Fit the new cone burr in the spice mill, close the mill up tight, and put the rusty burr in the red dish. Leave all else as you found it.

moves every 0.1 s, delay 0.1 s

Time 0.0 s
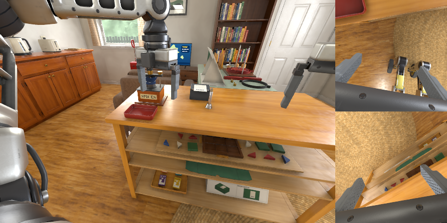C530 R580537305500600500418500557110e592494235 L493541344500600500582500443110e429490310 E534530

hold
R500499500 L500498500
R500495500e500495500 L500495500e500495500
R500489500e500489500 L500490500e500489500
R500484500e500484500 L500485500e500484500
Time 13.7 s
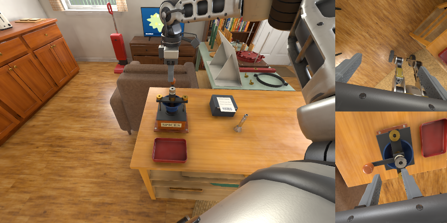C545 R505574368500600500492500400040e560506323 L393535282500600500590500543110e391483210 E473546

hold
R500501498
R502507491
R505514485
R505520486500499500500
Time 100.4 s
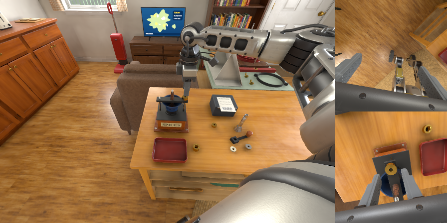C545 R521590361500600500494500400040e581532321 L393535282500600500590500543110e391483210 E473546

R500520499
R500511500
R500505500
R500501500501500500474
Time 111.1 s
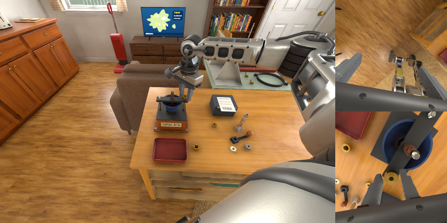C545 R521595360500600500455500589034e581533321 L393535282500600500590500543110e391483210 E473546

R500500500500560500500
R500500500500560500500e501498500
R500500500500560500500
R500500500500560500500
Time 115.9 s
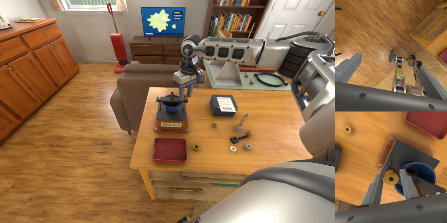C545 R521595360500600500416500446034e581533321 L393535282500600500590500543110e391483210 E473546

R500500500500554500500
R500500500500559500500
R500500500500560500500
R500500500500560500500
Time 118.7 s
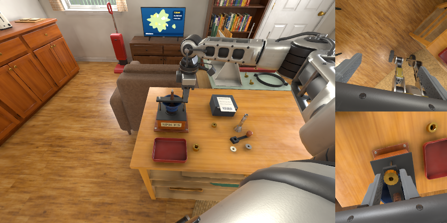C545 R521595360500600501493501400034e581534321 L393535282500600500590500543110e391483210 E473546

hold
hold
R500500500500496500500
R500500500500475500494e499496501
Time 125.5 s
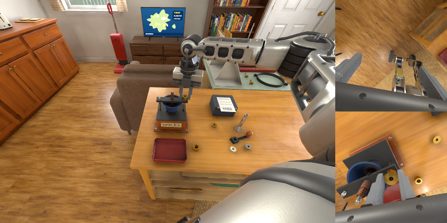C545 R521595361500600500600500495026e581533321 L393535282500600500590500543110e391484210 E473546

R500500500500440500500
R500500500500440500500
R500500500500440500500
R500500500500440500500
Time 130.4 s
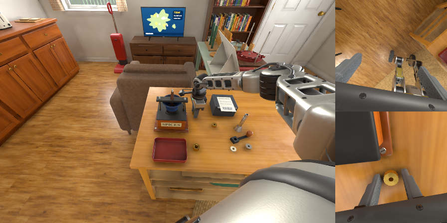C545 R540637375500600500495500600040e576550321 L393535282500600500590500543110e391483210 E473546

R500478500
R500460501500501500500
R500445500
R500436500500502500500
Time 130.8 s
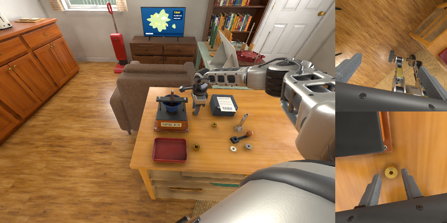C545 R540625375500600501496499600040e581543320 L393535282500600500590500543110e391483210 E473546

R500434500499503500500e512472497
R499434499
R497434498499502500500
R487438495500503500503
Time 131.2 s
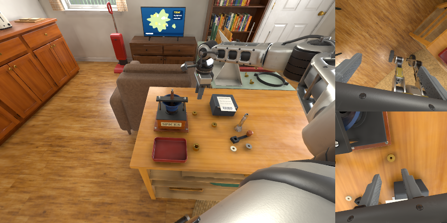C545 R540596374500600500499500600040e585531319 L393534282500600500590500543110e391483210 E473546

R472446489500503500500
R457460483500503500500
R447477478499503500500
R444495477499502499500
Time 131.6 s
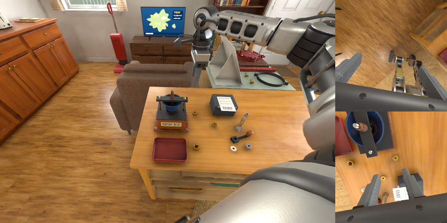C545 R526575369500600501503499600043e578525322 L393534282500600500590500543110e391483210 E473546

R447510479500502500500
R462526484500502500500e478506508
R483540492e490512504
R497543499e498514501
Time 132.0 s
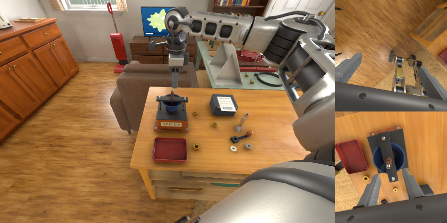C545 R506582361501600500506500600043e569529326 L393535282500600500590500543110e391483210 E473546

R501538501
R500527500
R500519500
R501511500
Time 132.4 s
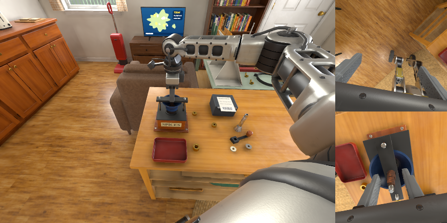C545 R506597361501600500506500600043e568533326 L393535282500600500590500543110e391483210 E473546

hold
R500501500500500500474
hold
hold
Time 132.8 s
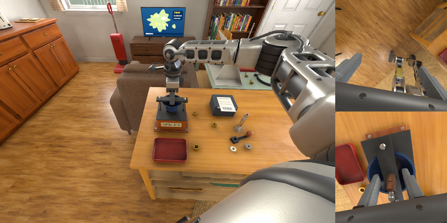C545 R506599361500600500506500600043e568534326 L393535282500600500590500543110e391483210 E473546

hold
hold
hold
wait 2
R500488500
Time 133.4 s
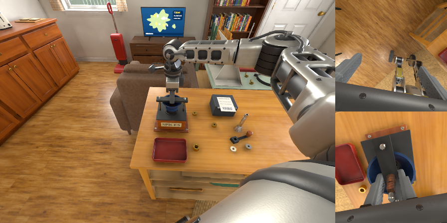C545 R506599361500600500506500600028e568534326 L393535282500600500590500543110e391483210 E473546

R500475500
R500467500
R500466500
R500464500500499500500
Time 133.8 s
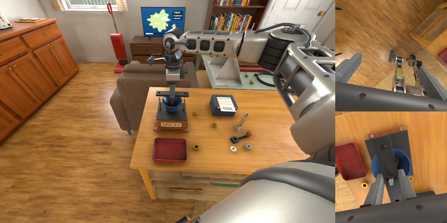C545 R506587361500600500506500600028e569529326 L393535282500600500590500543110e391483210 E473546

R503465498500497500500
R520472490500493500500
R539481481500489500500
R553490475500487500500
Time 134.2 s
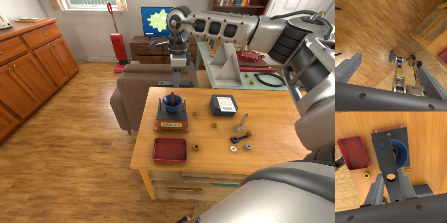C545 R515575357500600500496500600028e578525322 L393535282500600500590500543110e391483210 E473546

R557497473500486500500
R558501472499487500500
R558504471499487500500
R557511471499485500500
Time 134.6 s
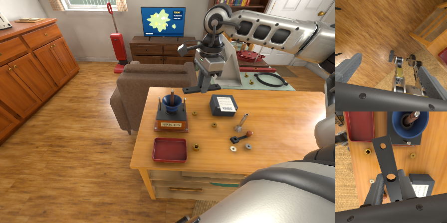C545 R539575345500600500476499597028e601528307 L393535282500600500590500543110e391483210 E473546

R555520473500484499500
R548533477500483499500
R540544481499482500500
R529553486499483500500
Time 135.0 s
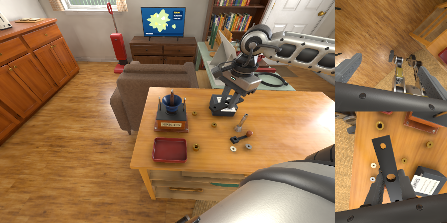C545 R560588334500600500452500588028e615532287 L393535282500600500590500543110e391483210 E473546

R518559491500484500500
R509562495500485500500
R503562498500487500500
R500558500500488500500
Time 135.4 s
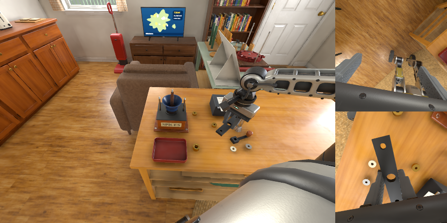C545 R565615331500600500434500575028e615533287 L393535282500600500590500543110e391483210 E473546

R500552500501490500500
R500541500501493500500
R500529500500496500500e491506515
R500519500e492503512
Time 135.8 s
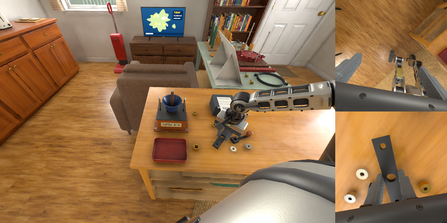C545 R565635331500600500426500567028e610537295 L393535282500600500590500543110e391483210 E473546

R499513501
hold
R500501500
hold
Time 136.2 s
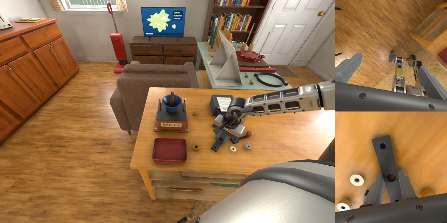C545 R565638332500600500426500567028e609537297 L393535282500600500590500543110e391483210 E473546

hold
R500500500500500500514
hold
hold
hold
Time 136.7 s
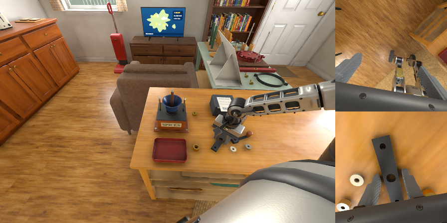C545 R565638332500600500426500567042e609537297 L393535282500600500590500543110e391483210 E473546

R500492500
R500478500500502500500
R500461500500505500500
R500446499500509500500
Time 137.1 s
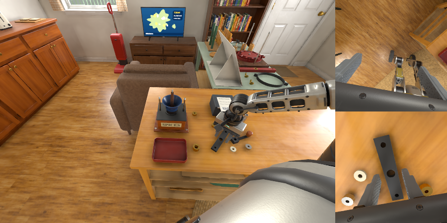C545 R565629332500600500428500569042e612535292 L393535282500600500590500543110e391483210 E473546

R500437500500512500500
R499434500500514500500
R494434503499515500500
R487436506499516500500
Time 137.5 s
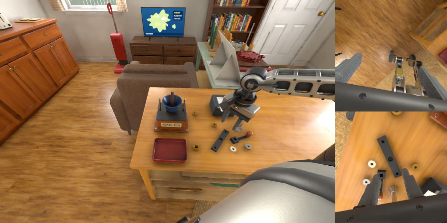C545 R564601332500600501443499582042e616532284 L393535282500600500590500543110e391483210 E473546

R476441511499517499540
R464448517500517499540
R454460523500517500540
R446473526500517500532e461488550 Le500500501
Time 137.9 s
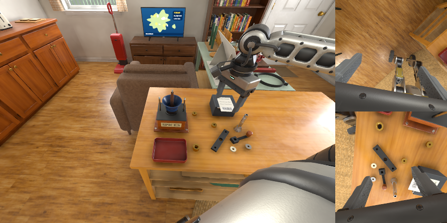C545 R550579339500600501466500594087e609531297 L393535282500600500590500543110e391483210 E473546

R442484528500516500500e454486549
R440492530500515500500e450489544
R439498529500514501500e445491539
R439500529500513501500
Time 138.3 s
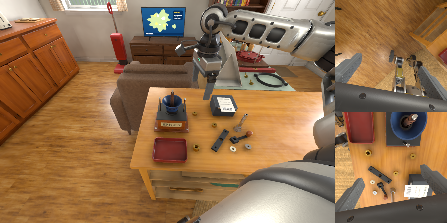C545 R525574352500600500488500599110e587525317 L393535282500600500590500543110e391483210 E473546

R446509526500513500500
R458524520501513500500
R475537513501509501500
R490545506501504501500
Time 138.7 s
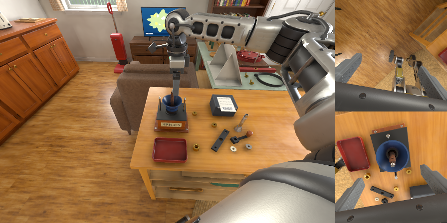C545 R507582361500600500506500600110e570527325 L393535282500600500590500543110e391483210 E473546

R498545501
R501537500
R501527500
R500520500
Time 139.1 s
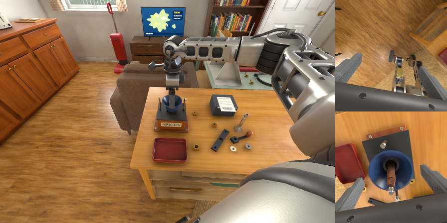C545 R506598361500600500507500600110e569534326 L393535282500600500590500543110e391483210 E473546

R500512500
R500505500
R500501500500500500475
hold
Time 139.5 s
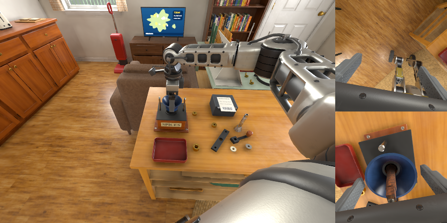C545 R506602361500600500507500600098e568535326 L393535282500600500590500543110e391483210 E473546

hold
hold
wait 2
R500487500
R500475500
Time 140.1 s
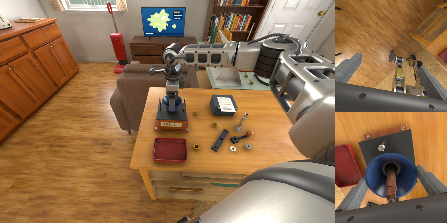C545 R506600361500600500506500600093e568535326 L393535282500600500590500543110e391483210 E473546

R500467500
R500467500
R500466500
R500466500
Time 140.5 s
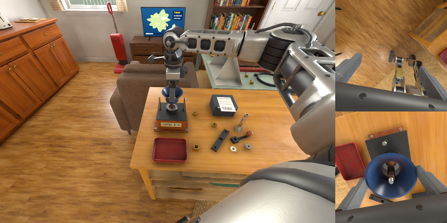C545 R506586361500600500507500600093e569529326 L393535282500600500590500543110e391483210 E473546

R500466500
R501466499e499483499
R508467495500501500500
R519469489500502500500
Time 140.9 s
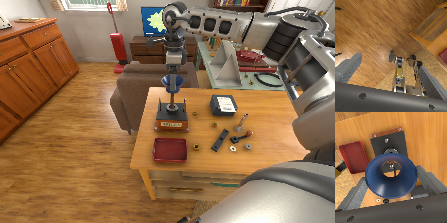C545 R508571361500600500507499600093e570523325 L393535282500600500590500543110e391483210 E473546

R537480480499502500500
R551494472499502500500
R557506468500503500500
R555515468500503500500
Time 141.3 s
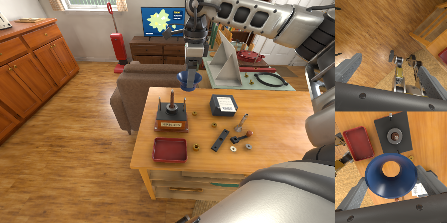C545 R527567349500600501511499599093e590524315 L393535282500600500590500543110e391483210 E473546

R548530471499503500500
R539544477499503499500
R526556485499503499500
R514562492500503500500
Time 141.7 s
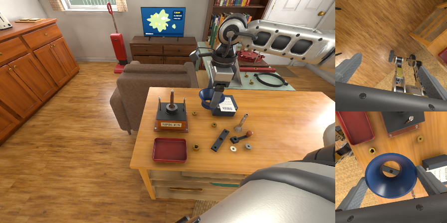C545 R544585339500600500515500599093e605531302 L393535282500600500590500543110e391483210 E473546

R506565497500503500500
R501565499500503500500e495509506
R500562500500502500500e491508510
R500555501500502500500e490508511
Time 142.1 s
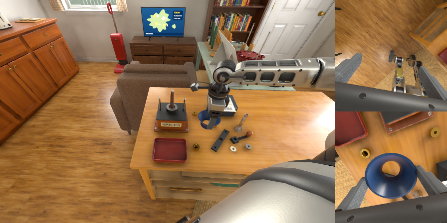C545 R545613338500600500519500598093e604535303 L393535282500600500590500543110e391483210 E473546

R500543500
R499532500501501500500
R500522500
R500514500
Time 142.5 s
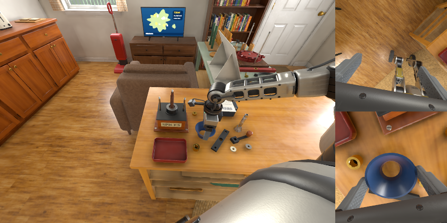C545 R545628338500600500521500598093e600539307 L393535282500600500590500543110e391483210 E473546

R500506500
R500502500
hold
hold
R500500500500500500517
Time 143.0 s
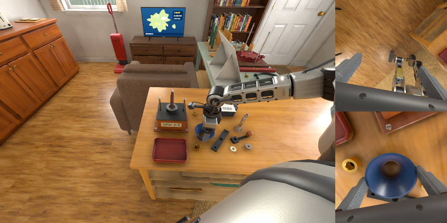C545 R545630338500600500521500598093e600539307 L393535282500600500590500543110e391483210 E473546

hold
hold
hold
R500493500500501501500
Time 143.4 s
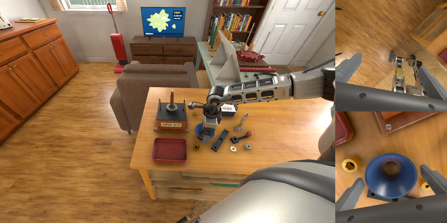C545 R545630338500600500521500598110e600539307 L393535282500600500590500543110e391483210 E473546

R500480501500503501500
R499464501501508504500
R498450500502517507500
R498441501503523509500
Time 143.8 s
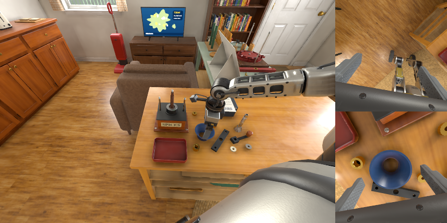C545 R545616339494600503534499594110e605536301 L393535282500600500590500543110e391483210 E473546

R497438502504525510500
R493438505506527510500
R486439509507530510500
R476445515509532510460
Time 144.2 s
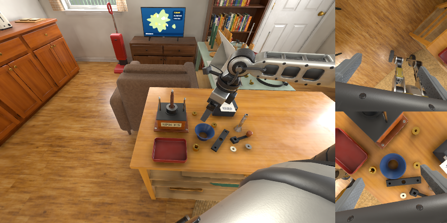C545 R542589341483597517569499573110e611532293 L393535282500600500590500543110e391483210 E473546

R464456522511533509460
R454469528512533507461e468491539
R448482531511531506500e455490548
R446492532512529505500e445492548
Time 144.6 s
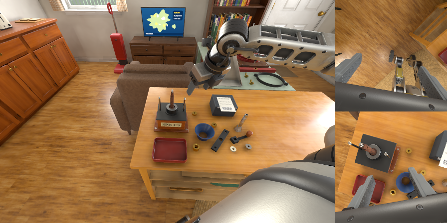C545 R524574352487591540595499532066e599529308 L393535282500600500590500543110e391483210 E473546

R446500530512527503500e438495544
R458514524510524502500
R478532513508519501500
R495546505505512500500
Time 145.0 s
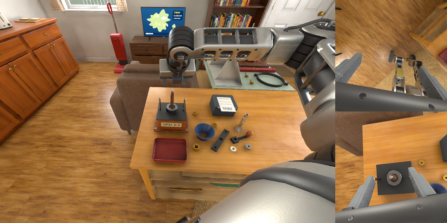C545 R506580362502583556600500498066e577530323 L393535282500600500590500543110e391483210 E473546

R501549501
R501548500
R500546499
R500540499e496515500
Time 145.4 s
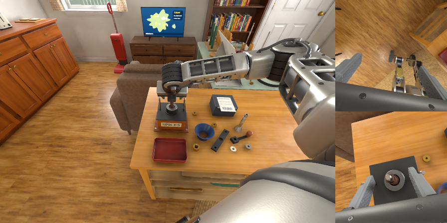C545 R506600363504582557600500493066e574539324 L393535282500600500590500543110e391483210 E473546

R501532500e496511500
R500524500e497508500
R500518500
R500510500
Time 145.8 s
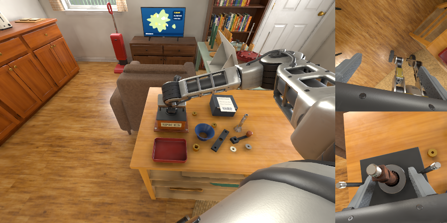C545 R506612363504582557600500493066e572543324 L393535282500600500590500543110e391483210 E473546

R500504500
R500500500500500500477
hold
hold
